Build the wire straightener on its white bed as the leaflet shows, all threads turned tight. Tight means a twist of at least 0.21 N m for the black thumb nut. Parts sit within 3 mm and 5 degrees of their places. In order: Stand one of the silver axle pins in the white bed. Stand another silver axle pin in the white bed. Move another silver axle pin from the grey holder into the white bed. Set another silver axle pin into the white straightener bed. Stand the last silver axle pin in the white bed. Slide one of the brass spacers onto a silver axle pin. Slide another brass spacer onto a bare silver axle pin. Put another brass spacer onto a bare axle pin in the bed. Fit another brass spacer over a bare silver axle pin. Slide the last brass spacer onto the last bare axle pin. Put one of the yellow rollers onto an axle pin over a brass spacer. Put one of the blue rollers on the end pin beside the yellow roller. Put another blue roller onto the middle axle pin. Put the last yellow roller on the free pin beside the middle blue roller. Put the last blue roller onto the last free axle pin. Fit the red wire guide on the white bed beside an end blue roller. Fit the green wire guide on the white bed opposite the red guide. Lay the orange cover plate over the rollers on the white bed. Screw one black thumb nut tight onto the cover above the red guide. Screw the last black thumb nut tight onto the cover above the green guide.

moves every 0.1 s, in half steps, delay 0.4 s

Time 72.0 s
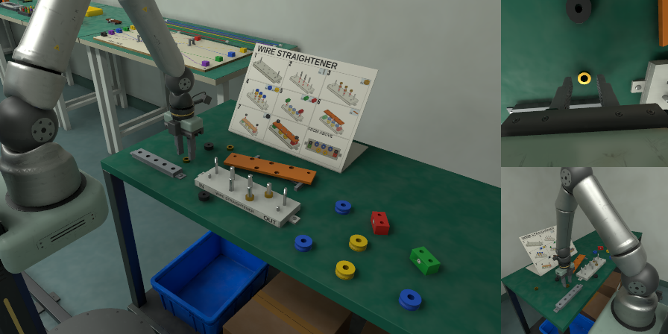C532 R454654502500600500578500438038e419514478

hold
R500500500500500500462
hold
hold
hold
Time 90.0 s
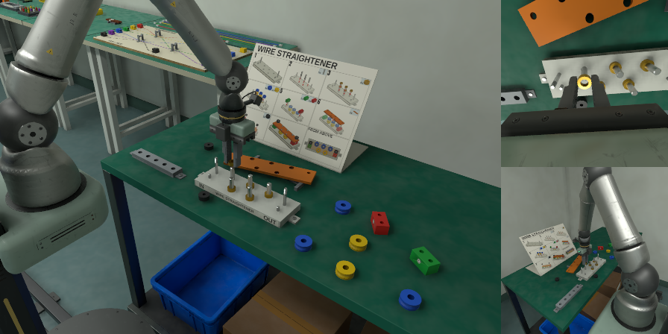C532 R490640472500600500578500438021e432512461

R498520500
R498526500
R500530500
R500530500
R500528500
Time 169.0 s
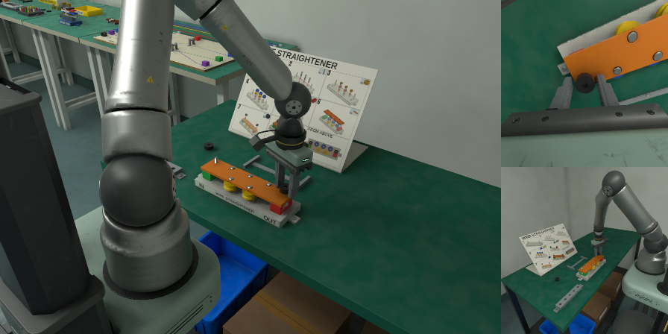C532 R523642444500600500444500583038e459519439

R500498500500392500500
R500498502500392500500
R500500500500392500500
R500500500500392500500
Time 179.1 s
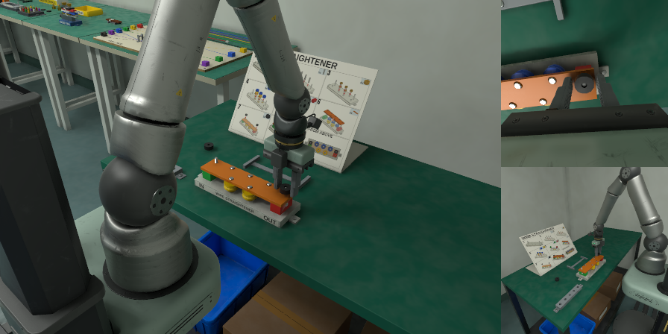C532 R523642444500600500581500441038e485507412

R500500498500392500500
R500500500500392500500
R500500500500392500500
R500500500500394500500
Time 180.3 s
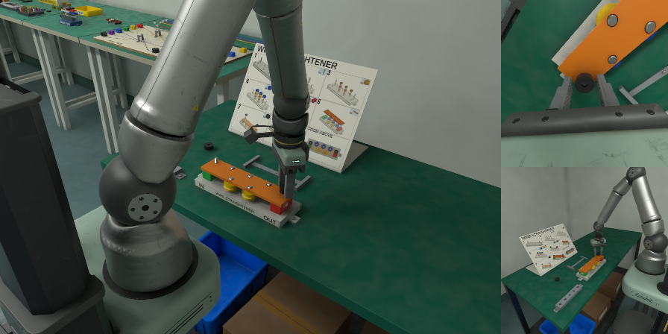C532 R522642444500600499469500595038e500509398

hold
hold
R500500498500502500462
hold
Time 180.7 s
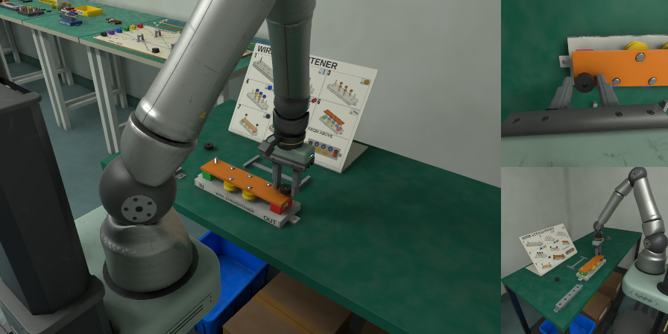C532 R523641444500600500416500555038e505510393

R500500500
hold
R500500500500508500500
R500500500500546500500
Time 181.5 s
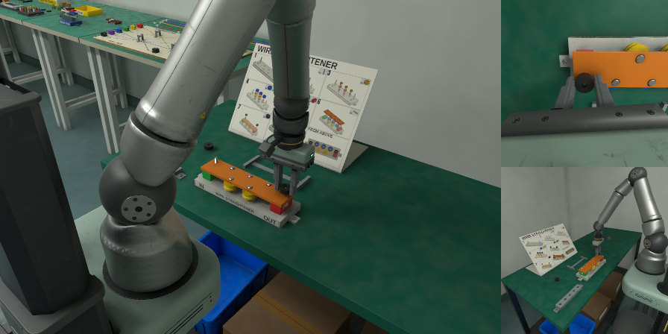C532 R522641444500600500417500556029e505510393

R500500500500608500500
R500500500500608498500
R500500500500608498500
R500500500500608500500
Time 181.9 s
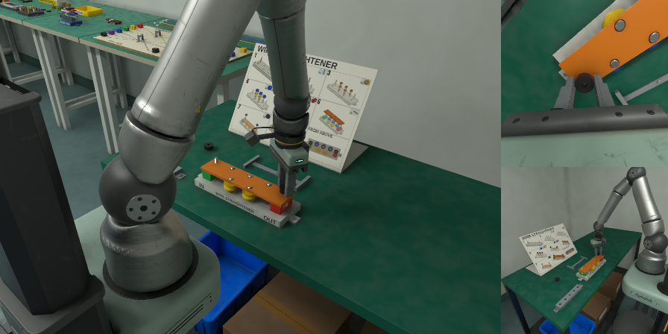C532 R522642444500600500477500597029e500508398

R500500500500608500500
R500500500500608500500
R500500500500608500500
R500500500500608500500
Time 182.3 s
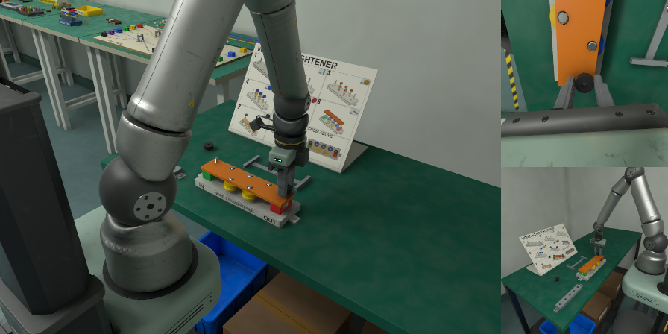C532 R522642444500600500556500583029e494507403

R500500500500608500500
R500500500500608500500
R500500500500608500500
R500500500500608500500
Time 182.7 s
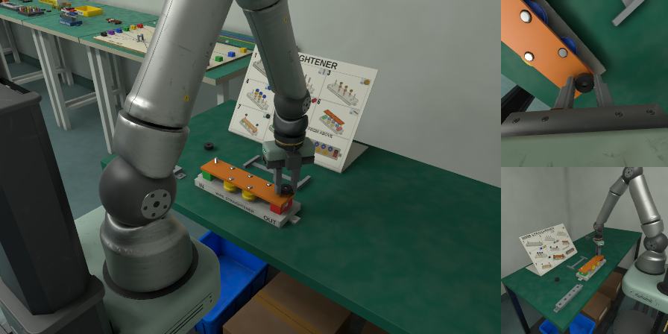C532 R522642444500600500600500503029e489507408

R500500500500608500500
R500500500500608500500
R500500500500608500500
R500500500500608500500
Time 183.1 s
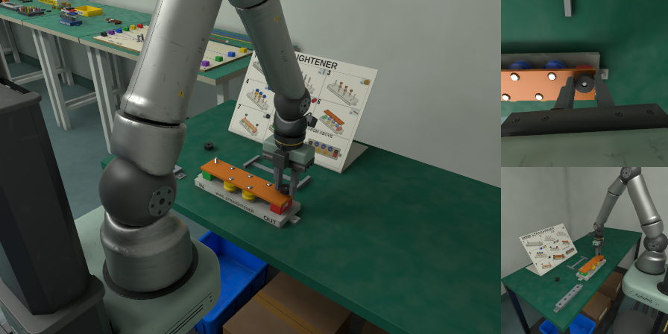C532 R522642444500600500576500435029e485507411

R500500500500608500500
R500500500500608500500
R500500500500608500500
R500500500500608500500
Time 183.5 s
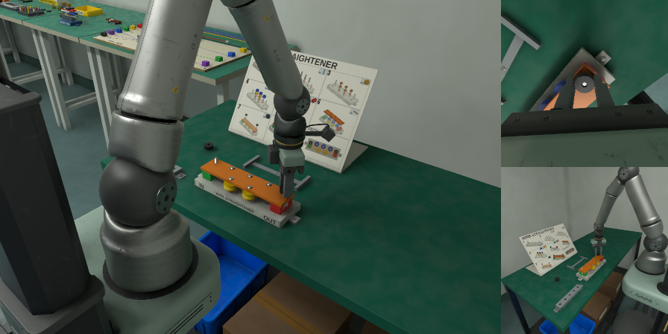C532 R522642444500600500493500400029e479508417

R500500500500608500500e469512533
R500500500500608500500
R500500500500608500500
R500500500500608500500
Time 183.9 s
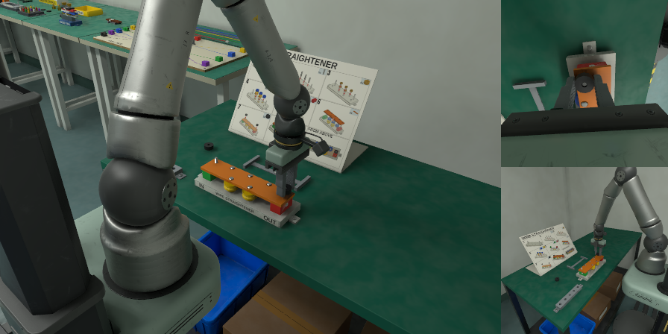C532 R522642444500600500428500430029e476509421

R500500500500608500500
R500500500500608500500
R500500500500600500500
R500500500500560500500
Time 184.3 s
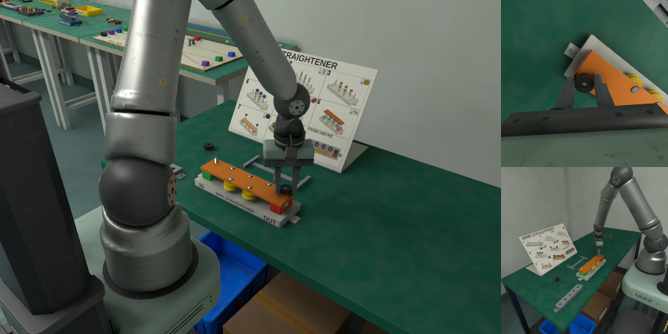C532 R522642444500600500400500507029e469512428

R500500500500520500500
hold
hold
R500500500500500500510
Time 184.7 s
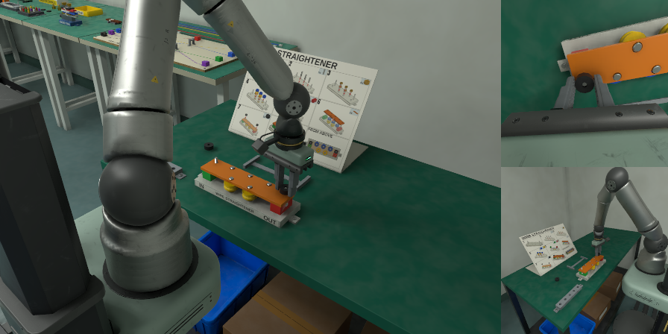C532 R522642444500600500436500577029e462516435

R500500500500500500509
hold
hold
R500500500500474500500
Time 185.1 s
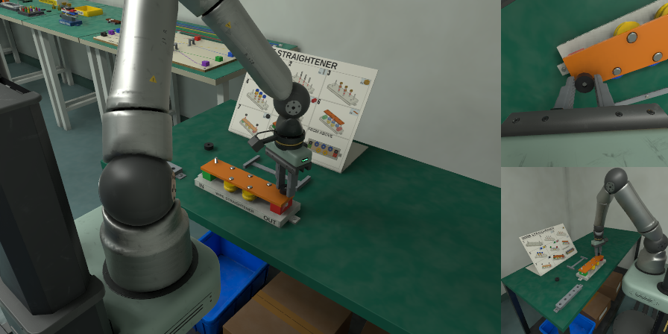C532 R522642444500600500444500583036e461516436

R500500500500432500500
R502500498500404500500
R500500500500394500500
R500500500500394500500
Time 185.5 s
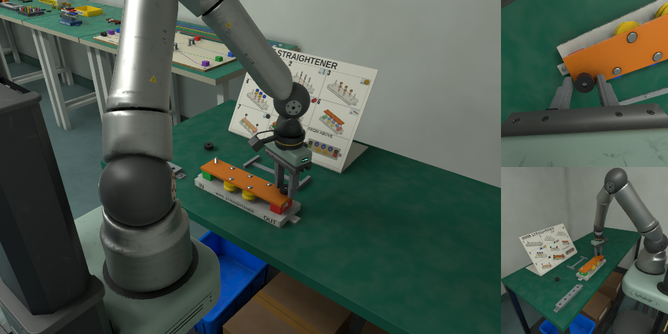C532 R522642444500600500441500581038e461516436

R500500500500394500500
R500500500500394500500
R500498500500394500500
R500500500500394500500
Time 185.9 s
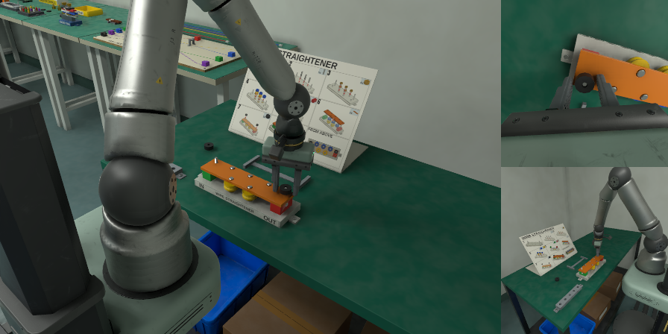C532 R522642444500600500402500521038e467513430

R500500500498394500500
R500500500498394500500
R500500500500394502500
R500500500500394502500
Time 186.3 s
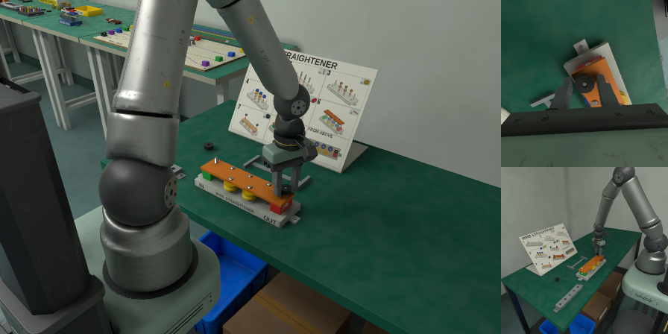C532 R522642444500600500418501443038e474510424

R500500500500394500500
R500500500500394500500
R500500500500394500500
R500500500500394500500
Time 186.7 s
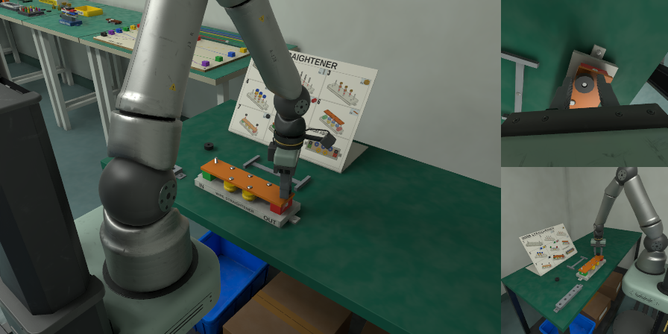C532 R522642444500600500486500401038e479508418

R500500500500394502500
R500500500500394502500
R500500500500394500500
R500500500500394500500
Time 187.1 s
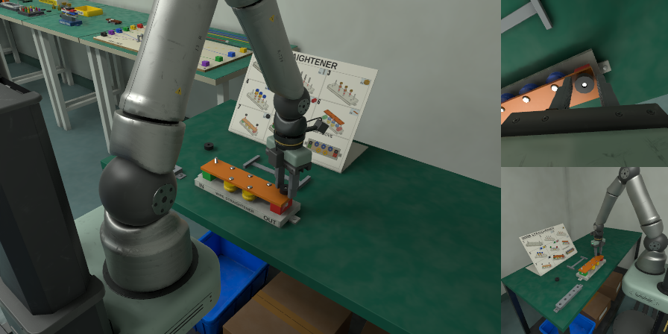C532 R522642444501600500571500430038e485507412

R500500500500396500500
R500500500500394500500
R498500500500394500500
R500500500500394500500
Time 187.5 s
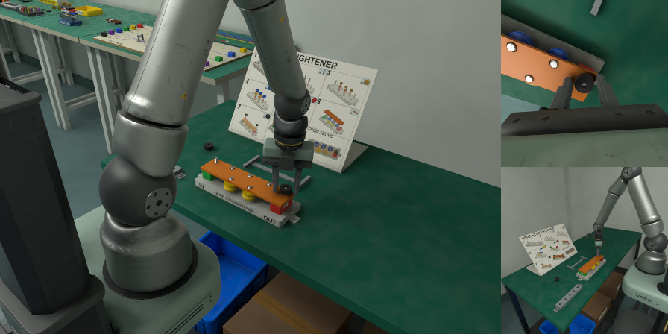C532 R522642444500600500600500504038e490507408

R500500500500394500500e516502481
R500500500500394500500
R500500500500394500500
R502500498500420500500
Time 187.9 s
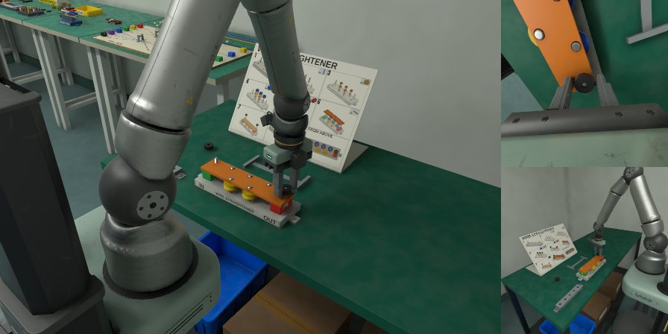C532 R522642444500600500573500569038e493507404

R500500500500462502500
hold
R500500500
hold
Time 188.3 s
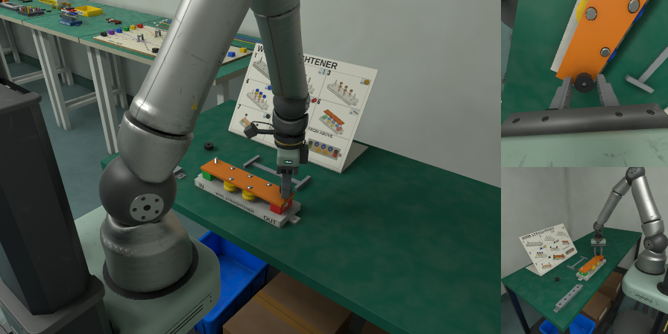C532 R523642444500600500502500600038e498508400

R500500500500502498462
hold
R500500500500500500500
hold
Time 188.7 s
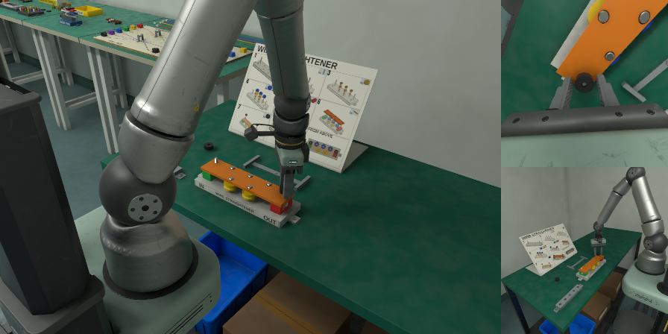C532 R522642444500600500492500600038e499509399

R500500500500524500500
R500500500500568500500
R500500500500598500500
R500500500500606500500
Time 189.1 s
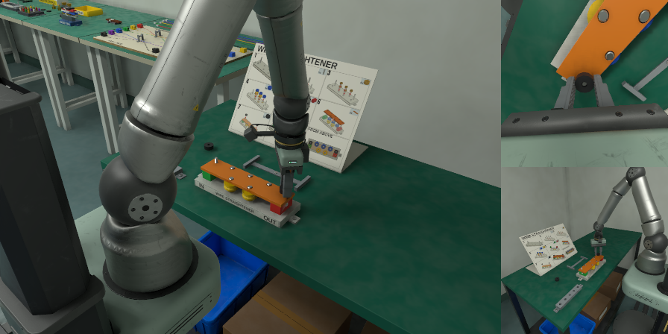C532 R522642444500600500493500600028e499508399

R500500500500606500500
R500500500500604500500
R500500500500606500500
R500500500500606500500
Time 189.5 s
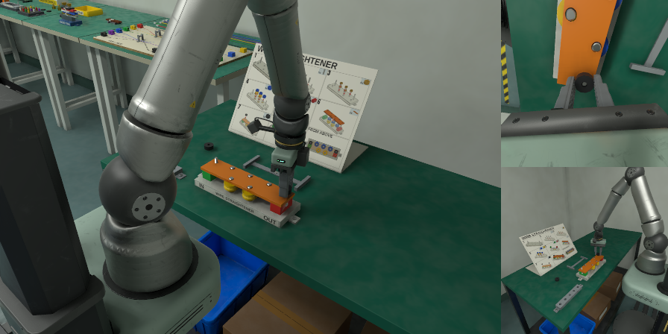C532 R522642444500600500555500583028e495508403

R500500500500606500500
R500500500500606500500
R500500500500604500500
R500500500500606500500
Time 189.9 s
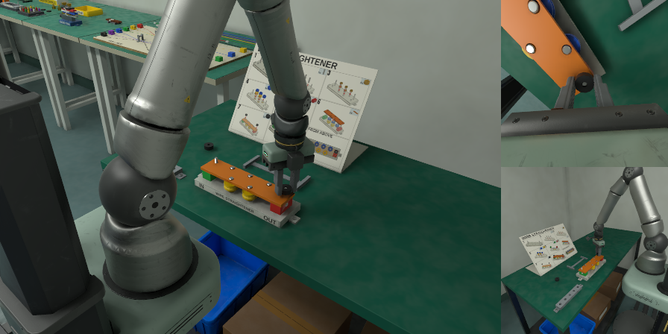C532 R522642444500600500596500527028e492507406

R502500500500606500500
R502500500500606500500
R502500500498606500500
R502500500498606500500e473504530
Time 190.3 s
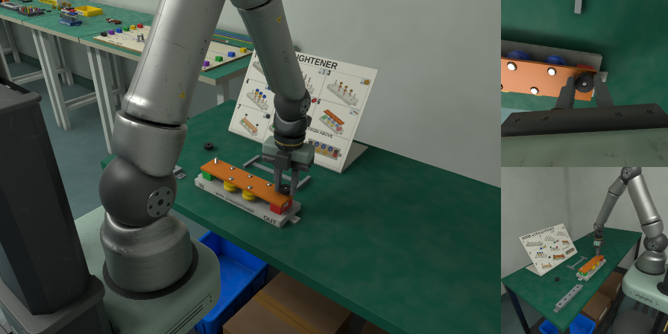C532 R522642444500600500586500449028e487507410

R502500500500606500500
R502500500500604498500
R502500500498604498500
R502500500498606500500
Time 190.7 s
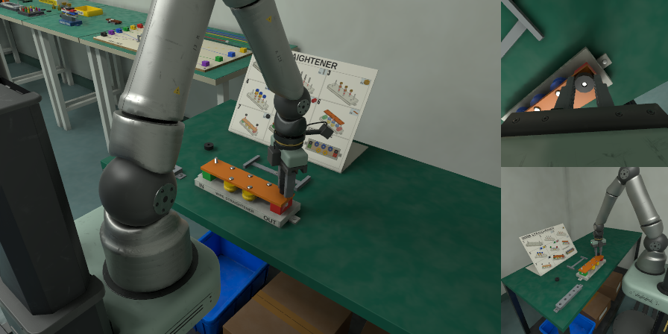C532 R522642444499600500521500402028e483508414

R502500500500606500500
R502500498500606500500
R502500498500606500500
R500500498500606500500
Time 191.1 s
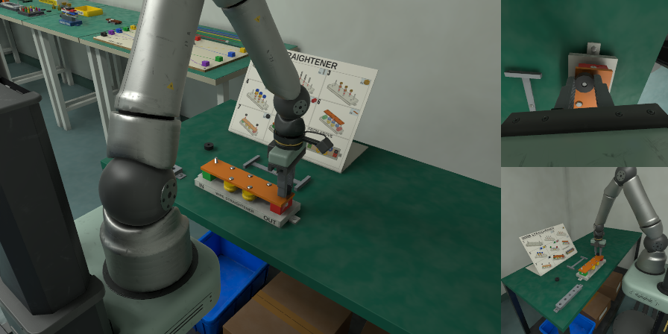C532 R522642444500600500443500418028e477509420

R500500498498596500500
R500500498498578500500
R500500498500562500500
R500500500500548500500
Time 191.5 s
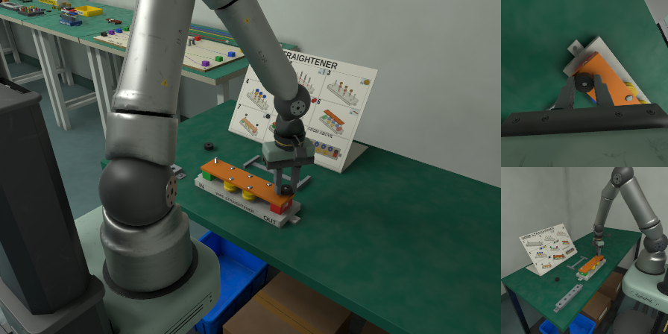C532 R522642444500600500401500485028e472511426

R502500500500532500500
hold
hold
R500500500498524500500
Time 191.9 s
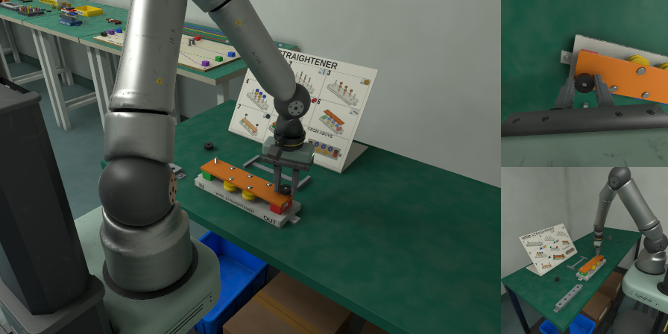C532 R522642444500600500408500539030e467513430

R500500500498544500500
R500502500500532500500
hold
hold
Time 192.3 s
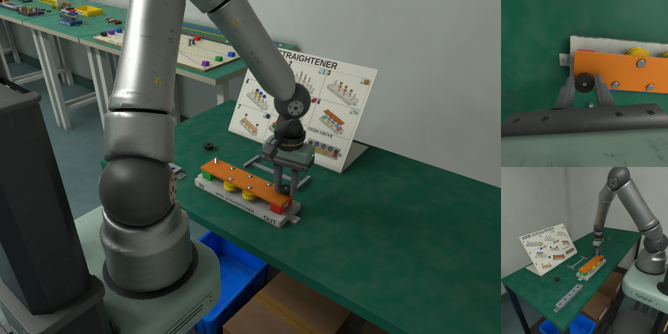C532 R522642444500600500416500554029e465514432

R500502500500524500500
R500502500500542500500
R500500500498530498500
R500500498500512500500
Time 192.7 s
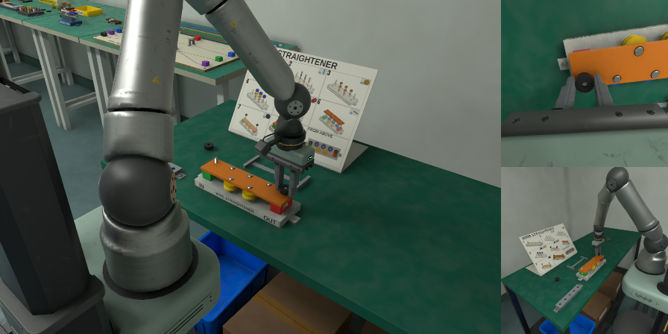C532 R522642444500600500424500566028e464515434

hold
hold
R498500498500512500500
R498500498500522500500
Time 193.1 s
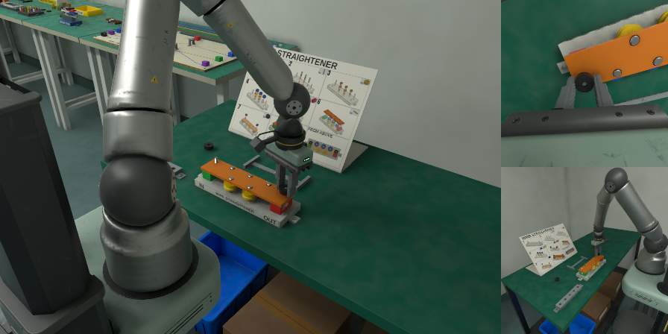C532 R523642444500600500438500579027e462516435

R498500498500522500500
R500500500500518500500
R500500500500514500500
R500500500500512500500
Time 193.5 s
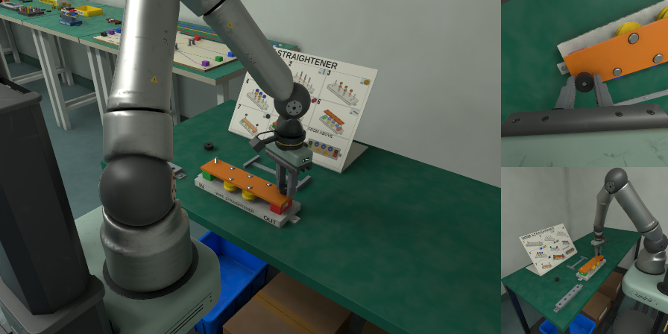C532 R523642444500600500444500583027e462517436

hold
hold
R500500500500504500517
hold
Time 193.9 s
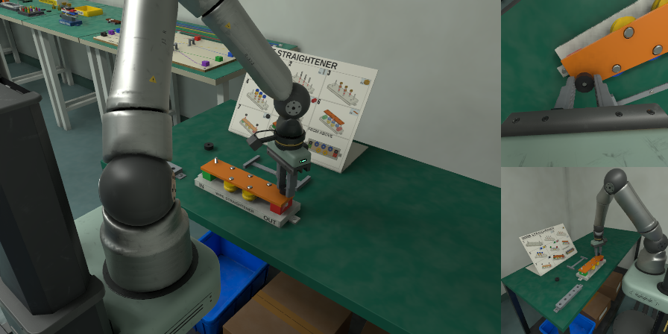C532 R522642444500600500453500588028e461517437

hold
hold
R500498500
R500480500
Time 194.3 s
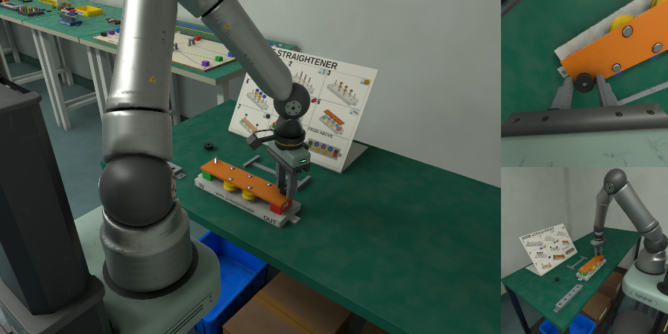C532 R522642444500600500454500589045e461517437

R497462506500492500500
R482466524500462500500
R468478545498434500500
R461490557498418500500
R458494560500410500500
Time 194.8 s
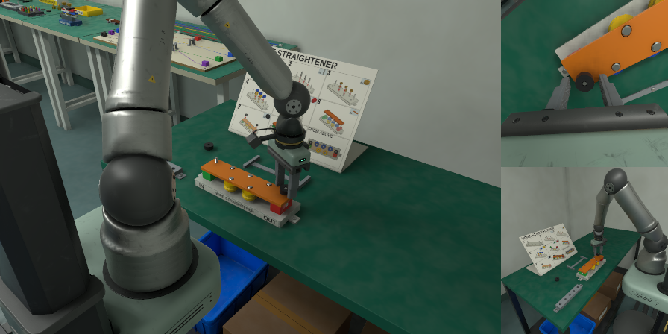C532 R522639444500600500454500589045e459515434

R458498560500410502500
R458498560500410502500
R458500560500410500500
R458500560502410500500
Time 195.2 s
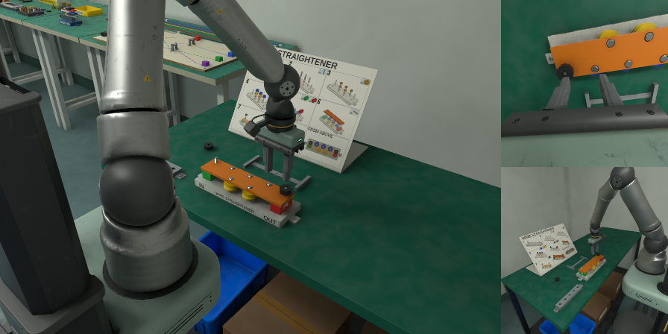C532 R516635453500600500421501561045e456512431

R456502562502410500500
R456502560500410500500e497508510
R456500560500410502500e497510514
R458502560500410502500e503510514
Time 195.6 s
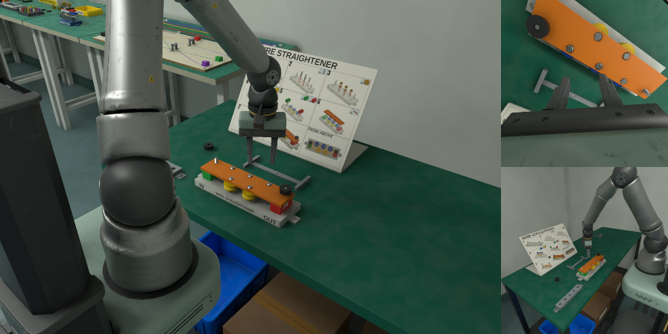C532 R507634466500600499400500495045e455511429

R460504561500410500500
R458504562500410500500
R456504562502410500500
R458506560502410500500
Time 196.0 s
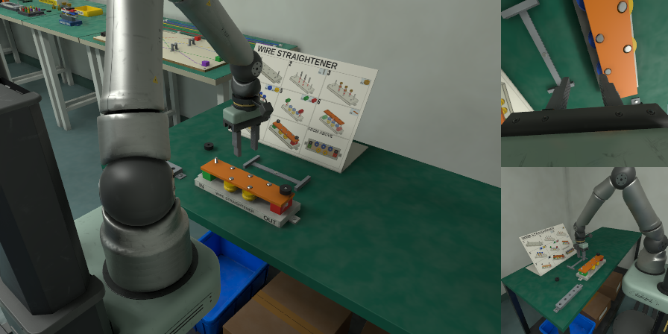C532 R497635480500600500427500431045e455513431

R458506560500410500500
R458508560500410500500
R456510560500410502500
R458514560500410502500
